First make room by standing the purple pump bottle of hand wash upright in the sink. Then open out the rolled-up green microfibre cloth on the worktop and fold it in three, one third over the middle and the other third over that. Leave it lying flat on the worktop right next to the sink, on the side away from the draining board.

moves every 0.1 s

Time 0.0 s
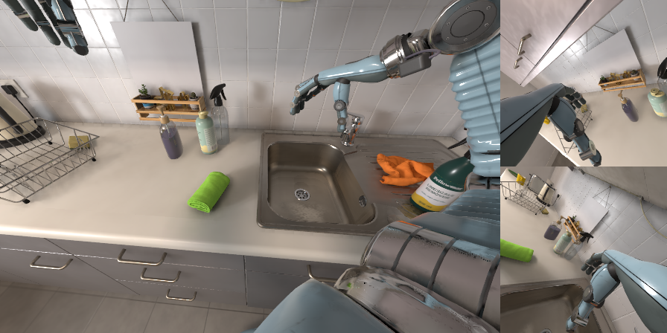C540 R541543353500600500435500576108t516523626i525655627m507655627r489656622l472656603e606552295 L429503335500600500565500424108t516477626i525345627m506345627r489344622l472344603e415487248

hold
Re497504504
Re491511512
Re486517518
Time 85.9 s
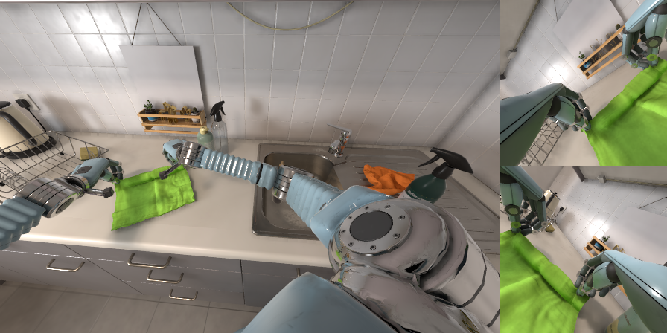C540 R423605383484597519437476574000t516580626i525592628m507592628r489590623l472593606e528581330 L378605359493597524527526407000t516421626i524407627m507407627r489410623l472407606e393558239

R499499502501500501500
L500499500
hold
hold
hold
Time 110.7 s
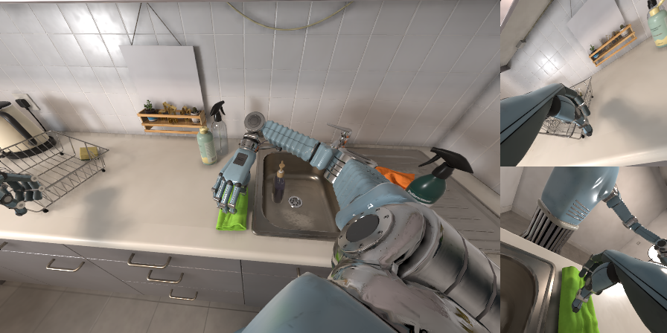C540 R489605336499600498456498410060t516551628i525627627m507627628r489628623l472630606e561569331 L355586317498600508521508403026t517432626i525390628m507390627r489390623l472386606e382542205

R504500486500492500500
R504503485500492500500
R503509490500494500500
R501515496
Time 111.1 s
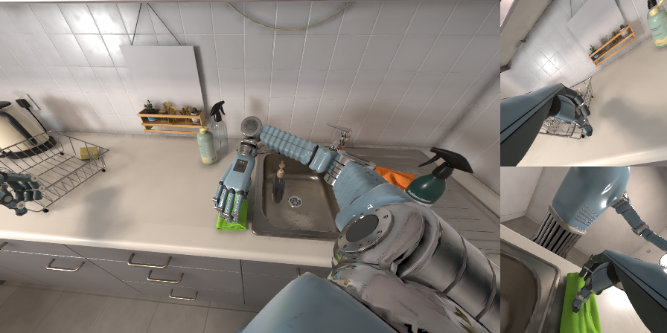C540 R491608330499600498467498406060t516551628i525627627m507627628r489628623l472630606e561570331 L355586317498600508521508403026t517432626i525390628m507390627r489390623l472386606e382542205

R500516499
R500514499
R500508500
R500501500t500495500i500505500m500505500r500505500l500506500
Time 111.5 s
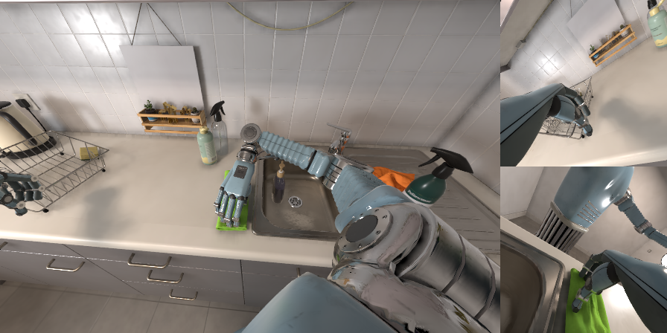C540 R491613330499600498467498406060t516551628i525627627m507627628r489628623l472630606e561573330 L355586318498600508521508403026t517432626i525390628m507390627r489390623l472386606e382542205

R500494500t500494500i500506500m500506500
R500487500t500493500i500506500m499506500
R501479500t500497500i500502500
R501475500t500499500m500500499
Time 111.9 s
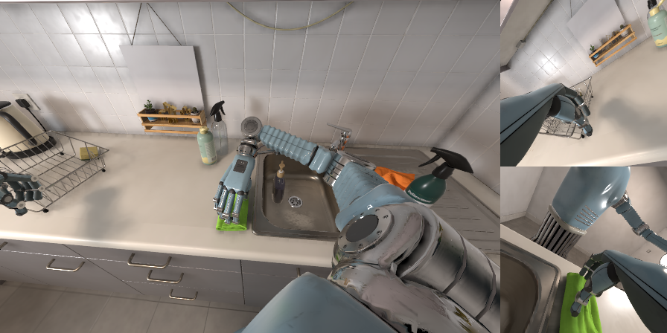C540 R491606330499600498467498406072t516544628i525633627m506634628r489633623l472636606e561571331 L355586317498600508521508403026t517432626i525390628m507390627r489390623l472386606e382542205

R500478499t500501500i500499500m500499500e501487505
R500485500e502487505
R500492500t500501500e501492503
hold
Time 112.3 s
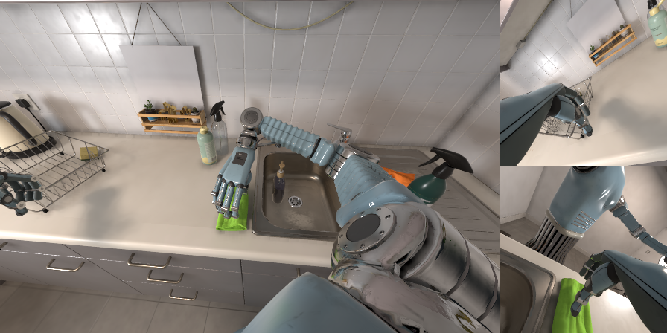C540 R491600330499600498467498406071t516545628i525633627m506632627r489633623l472636606e562566332 L355586317498600508521508403026t517432626i525390628m507390627r489390623l472386606e382542205

hold
hold
R504494500500503500500t500494499i500506500m500506500r500507500l501506500
R508486501500506500500t500490499i500510500m500510500r500510500l501507501
R513477502501509499500t500491499r500509500
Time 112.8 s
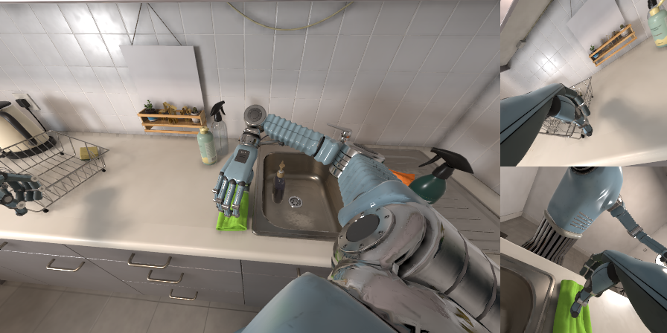C540 R493597330499600498462498407080t516541627i525638627m506638628r488639623l472642607e565564332 L355586317498600508521508403026t517432626i525390628m507390627r489390623l472386606e382542205

R517470503501513499500l500503500
R519464504500515500500l500503499
R520463504500516500500
R519465504500515499500
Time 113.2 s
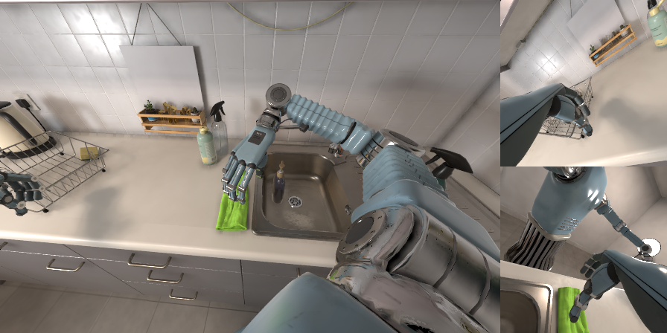C540 R501582332499600500443500418090t516536627i525642627m506642627r488643623l473646606e578553327 L355586318498600508521508403026t517432626i525390628m507390627r489390623l472386606e382542205

R518468503500513499500
R513476502500510500500e519478487
R508485501500507500500
R504493501
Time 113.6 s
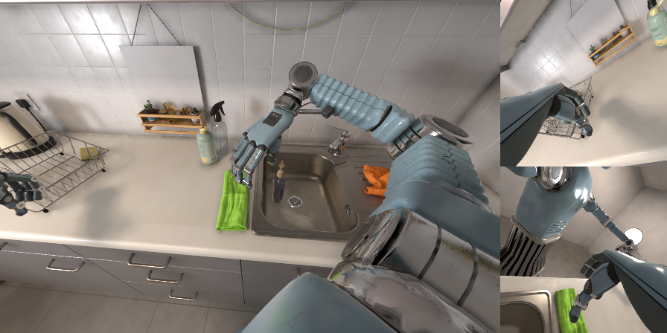C540 R506572333500600500430500428090t516536627i525642627m506642627r488643623l473646606e587544322 L355586317498600508521508403026t517432626i525390628m507390627r489390623l472386606e382542205

hold
hold
hold
hold
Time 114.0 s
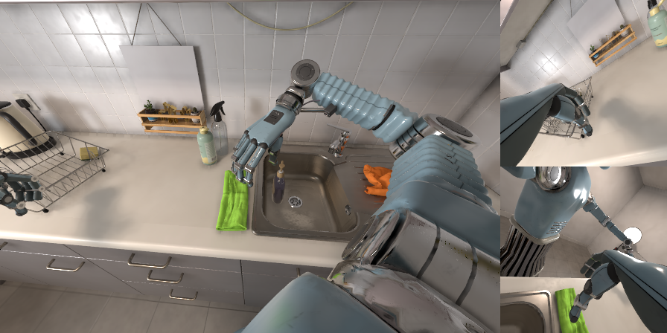C540 R507571334500600500430500429090t516536627i525642627m506642627r488643623l473646606e587544322 L355586317498600508521508403026t517432626i525390628m507390627r489390623l472386606e382542205

hold
hold
hold
hold
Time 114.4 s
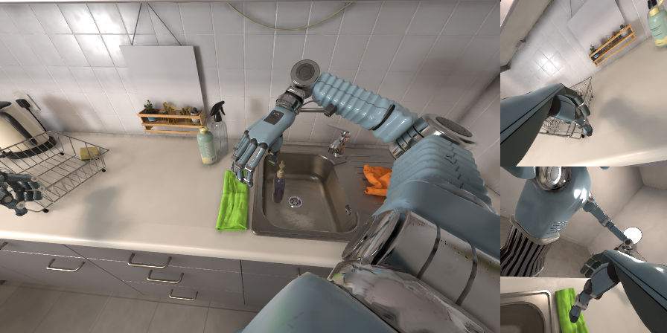C540 R507571334500600500430500429090t516536627i525642627m506642627r488643623l473646606e587544322 L355586317498600508521508403026t517432626i525390628m507390627r489390623l472386606e382542205

hold
hold
hold
hold
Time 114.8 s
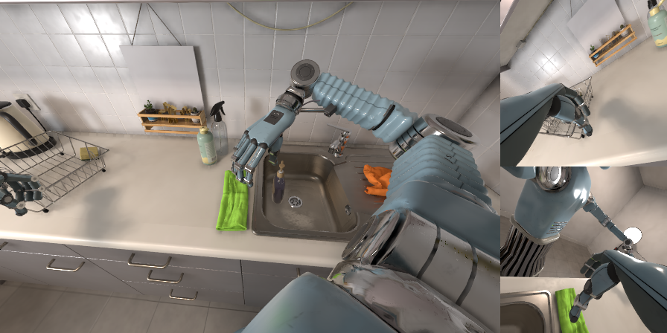C540 R507571334500600500430500429090t516536627i525642627m506642627r488643623l473646606e587544322 L355586317498600508521508403026t517432626i525390628m507390627r489390623l472386606e382542205

done
